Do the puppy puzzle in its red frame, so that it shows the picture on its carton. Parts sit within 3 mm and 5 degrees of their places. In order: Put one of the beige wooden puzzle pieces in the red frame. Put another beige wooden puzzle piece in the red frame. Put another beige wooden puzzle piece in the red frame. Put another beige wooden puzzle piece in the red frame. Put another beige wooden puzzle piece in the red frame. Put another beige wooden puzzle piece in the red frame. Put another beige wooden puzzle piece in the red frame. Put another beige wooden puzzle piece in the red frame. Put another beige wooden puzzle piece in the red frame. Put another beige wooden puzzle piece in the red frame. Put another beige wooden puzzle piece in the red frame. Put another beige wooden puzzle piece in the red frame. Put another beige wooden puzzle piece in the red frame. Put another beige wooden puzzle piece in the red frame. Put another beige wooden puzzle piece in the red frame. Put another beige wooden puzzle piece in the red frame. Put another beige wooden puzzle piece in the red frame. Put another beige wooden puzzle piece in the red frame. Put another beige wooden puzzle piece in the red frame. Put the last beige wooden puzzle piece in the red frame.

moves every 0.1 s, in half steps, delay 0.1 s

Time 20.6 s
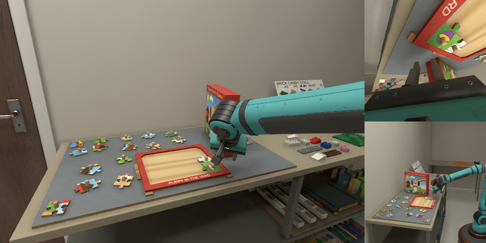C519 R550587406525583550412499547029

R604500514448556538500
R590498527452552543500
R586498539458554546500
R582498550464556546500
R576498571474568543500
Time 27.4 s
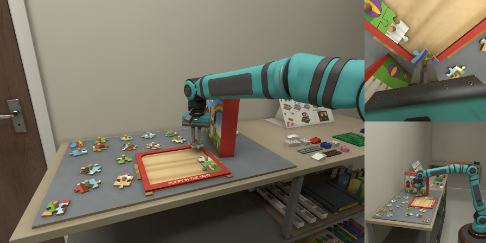C519 R516590442502599511402500519011

hold
hold
R502498500
hold
hold
hold
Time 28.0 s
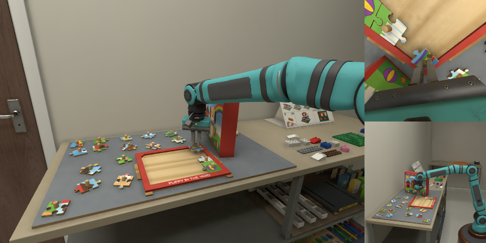C519 R516593442502599512402500519011

R502498498
R499502496
R499510496
R500514498
R502512500
hold
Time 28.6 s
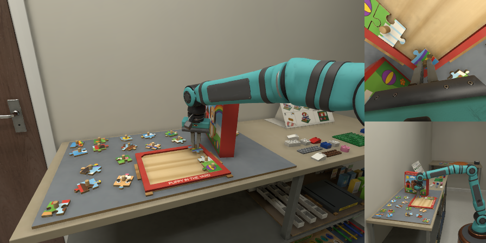C519 R516595442502599512402500519011

R502498498
hold
hold
R502498498502500500518
hold
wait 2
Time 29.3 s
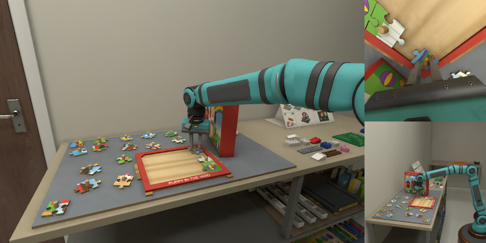C519 R516595442502599512402500519029

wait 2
R504474501
R505448505
R500420518
R494404530500498500500
R490390545502498500500
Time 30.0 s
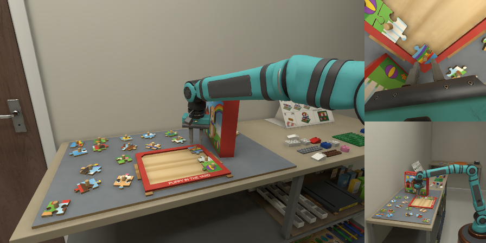C519 R516586444502599513402500519029

R491376551504496499500
R493368552504496499500
R498366553504496499500
R505368554504496499500
R515368554506494499500
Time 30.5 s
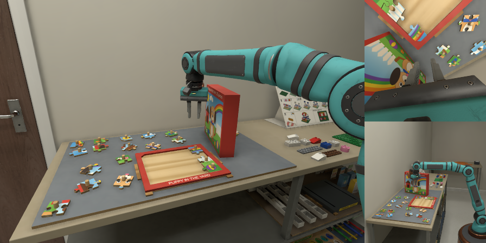C519 R514558456503599515401500516029

R529370554506492499500
R545374556506492499500
R566388555506492499500
R584402556508492499500
R605424557510492499500
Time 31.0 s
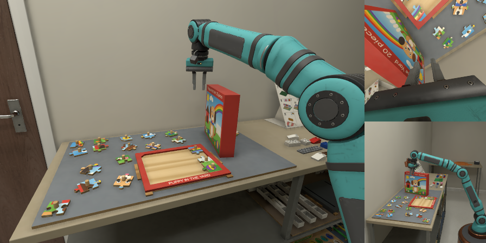C519 R523530469502598519401500511029

R618446557510490499500
R627474557508490499500
R628496559508490499500
R623520562508492500500
R616540564508492500500
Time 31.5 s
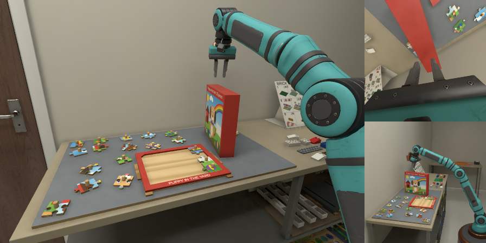C519 R549523483500597525400500503029

R604562566508492500500
R589580567508492500500
R568596566508494500500
R549608565508494498500
R528618561506494498500
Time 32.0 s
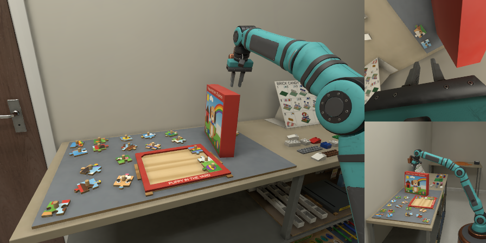C519 R570540498499595531400499497029

R512624556506494500500
R498626552506496500500
R487626547506496500500
R477622543504496500500
R474616536
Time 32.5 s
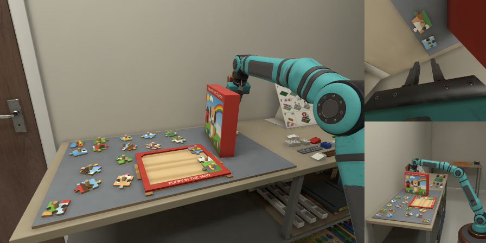C519 R571569511498594534400500493029

R474598528502498500500
R476578520502498500500
R485546511
hold
hold
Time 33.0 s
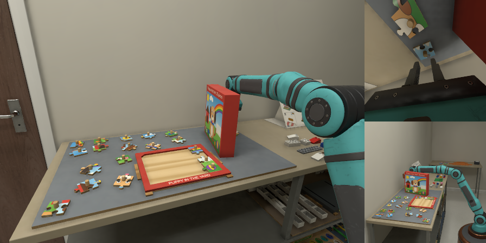C519 R566588517497594535400500491029

hold
hold
R502520498
R500542498
R500544498
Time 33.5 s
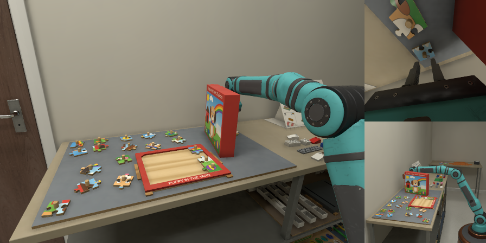C519 R566590517497593536400500491029

R500526498
R502508496
hold
hold
R502496498502500500472
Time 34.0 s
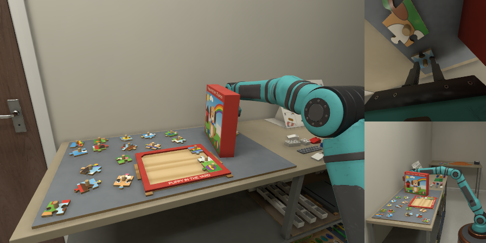C519 R566596517497593535400500491029

hold
hold
hold
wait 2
R500474498
R502448496
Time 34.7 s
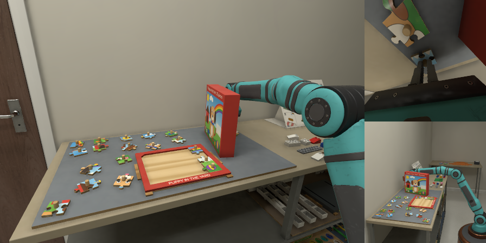C519 R566596517497593536400500491011

R512418483
R525402468
R532382455500498500500
R533370447
R529364444
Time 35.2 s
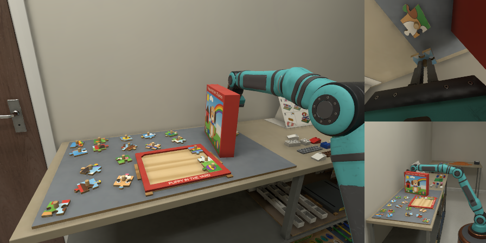C519 R570576511497593536400500491011

R524362442
R514362441
R504362438
R490362437500498500500
R478368436
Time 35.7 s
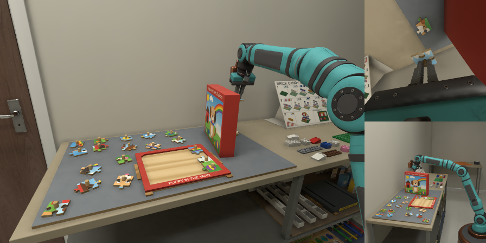C519 R573544498497593536400500490011

R458374434
R441382430500498500500
R419398429
R405418428498496500500
R389442427
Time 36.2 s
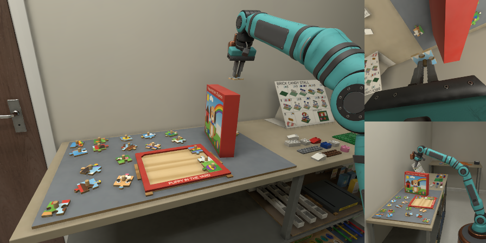C519 R560518483496593536401501489011

R382462426
R376488425500498502500
R379512423
R387540421500498502500
R397562422
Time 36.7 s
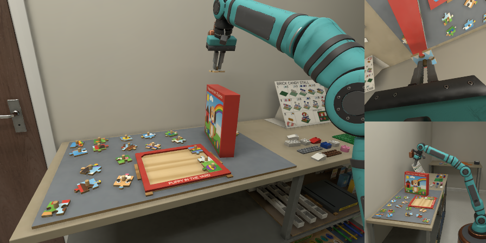C519 R533514466496593536401500487011

R413584422500496502500
R429600424
R449614429
R467620433
R483628435500498500500
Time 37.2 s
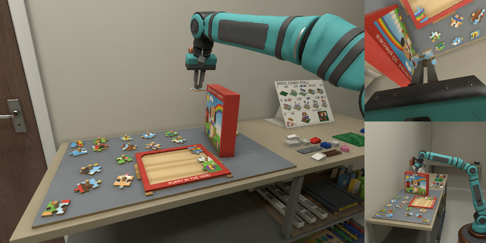C519 R515536450495593536401500486011

R497632437
R509634441
R518632446
R526628451
R531620456500498500500
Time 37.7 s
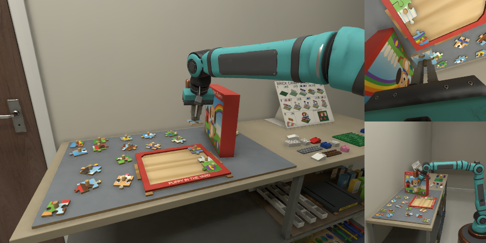C519 R515567437495593536401500485011

R530602464
R527582472
R517566483
R508554491
R503534496
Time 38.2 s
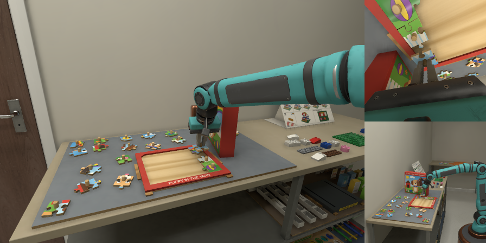C519 R520589430494593536401500484011

hold
hold
hold
hold
R500500498
R500502498
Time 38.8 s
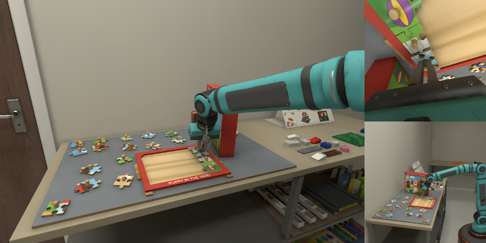C519 R520592430494593536401500484011

R501508496
R501512496
R500510498
R502508498
R502500498
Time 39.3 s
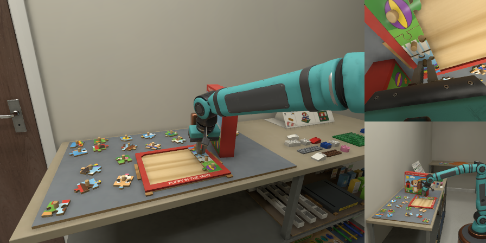C519 R520594430494593536401500484011

hold
hold
R502498498498500500518
hold
hold
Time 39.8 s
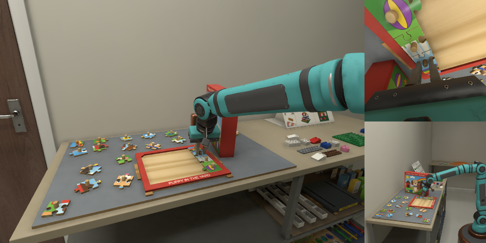C519 R520595430494593535401500484029

hold
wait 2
R502474498
R500448500
R491420507
R481404515498502500500
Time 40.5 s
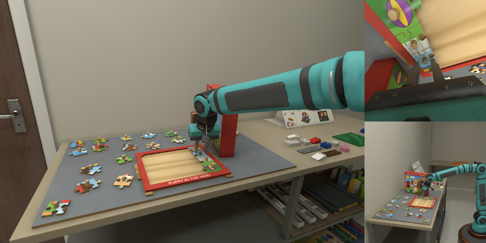C519 R520589430494593535401500484029

R476386524496502499500
R479374531494502499500
R487366534494500499500
R494364538494500499500
R506366541494502499500
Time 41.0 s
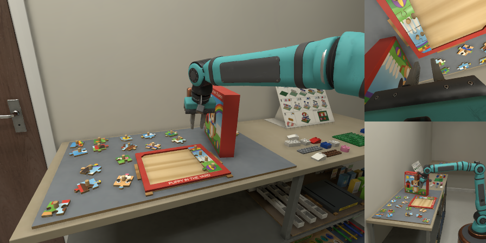C519 R515562437495595532401500485029

R519368546494502499500
R537372548492502499500
R553378548492502501500
R574392549490502499500
R590404551490502499500
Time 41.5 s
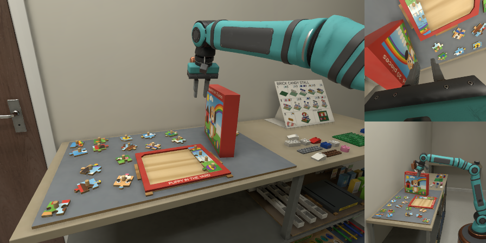C519 R522534447496597526401500486029

R606424551490502499500
R618444551490502499500
R626472549488502498500
R629498549488504496500
R625530551488504496500
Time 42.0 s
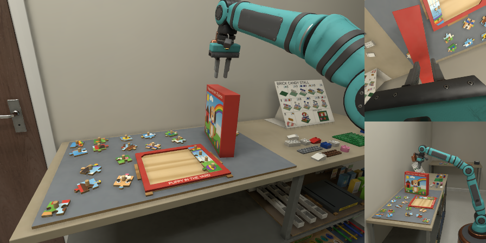C519 R546521459497598517401499487029

R615554549488502499500
R599580550490502499500
R583596552490502499500
R561608551492502497500
R545616553492502497500
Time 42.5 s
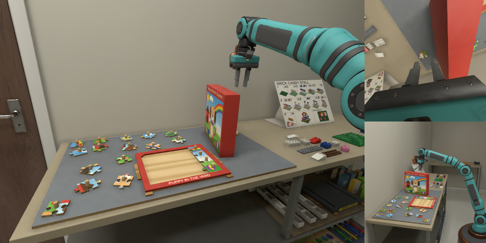C519 R569536471498600509401499489029

R526622555494502497500
R515624554494502499500
R503624555494502499500
R497622556
R489618555496500500500
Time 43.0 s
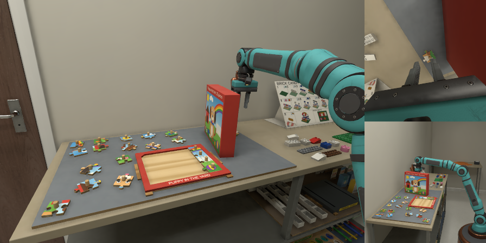C519 R574565484500600503400500491029

R485610553496500500500
R484594545
R487574537498500500500
R492542519
hold
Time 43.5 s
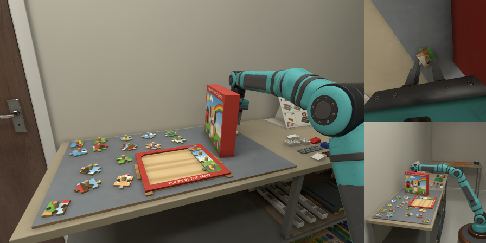C519 R570588495500600500400500491029

hold
R500494498
hold
hold
hold
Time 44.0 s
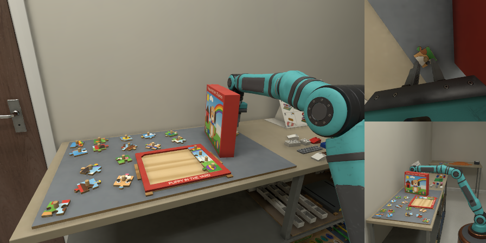C519 R570589496500600500400500491029

R502520498
R500542500
R500546500
R500528500
R502508498
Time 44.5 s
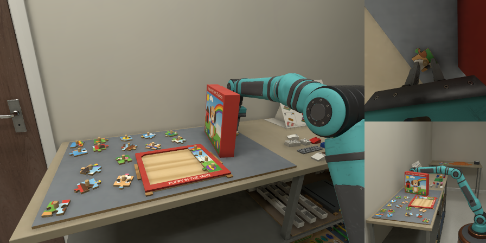C519 R570596496500600500400500491029

hold
hold
R500498498500502500472
hold
hold
R502496498
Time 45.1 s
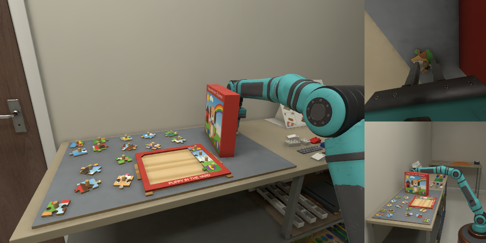C519 R570597496500600500400500492029

hold
hold
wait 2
R502474498
R503452492
R509436465
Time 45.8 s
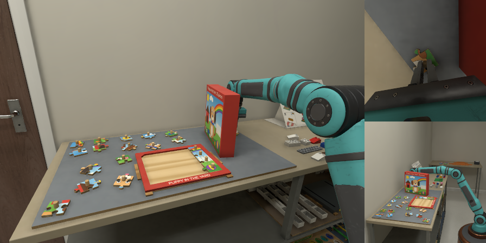C519 R570595496500600500400500492011

R516438429
R523456394
R527476370500502500500
R530494360500504500500
R530498356500504500500
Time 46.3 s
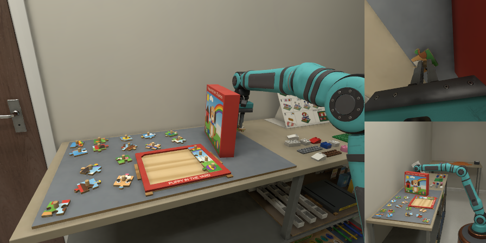C519 R574585477500600501400500492011

R526498358500504500500
R523496357498504500500
R521496357498506500500
R518496355
R514498354500504500500
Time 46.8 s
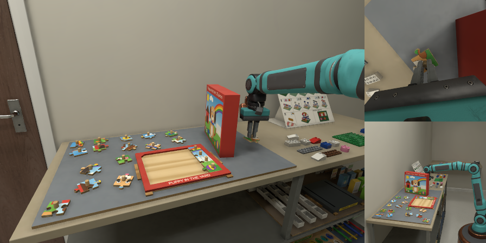C519 R579585444500600500400500496011

R509498354
R501498354500498500500
R490496356498490500500
R468496361498476500500
R446496373498458500500
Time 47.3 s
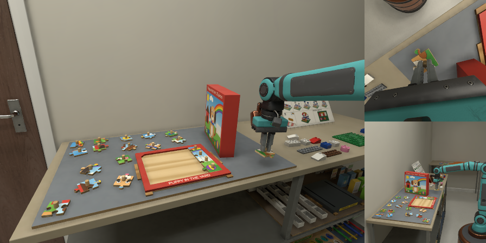C519 R580585411500600501400500494011

R417498398498432500500
R392498426500410502500
R373498456499398502500
R361498477499396502500
R356498492499402502500
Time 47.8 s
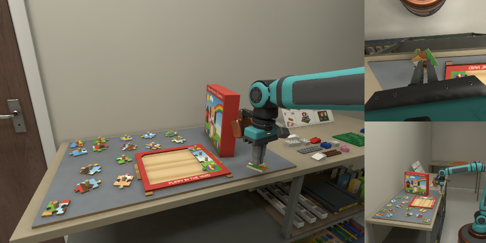C519 R558585392501600501422501438011

R353498502499408501500
R353498510498418501500
R354496515498428501500
R360496517499440503500
R370498517499450502500
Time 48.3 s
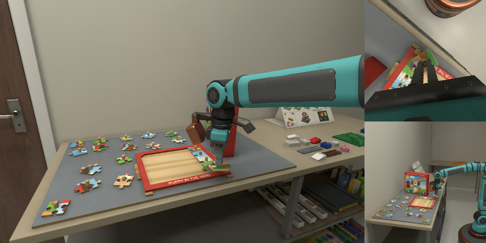C519 R525585393501600500477500403011

R391506517500464502500
R415518516500474502500
R448532509500486502500
R476540501
R494532498
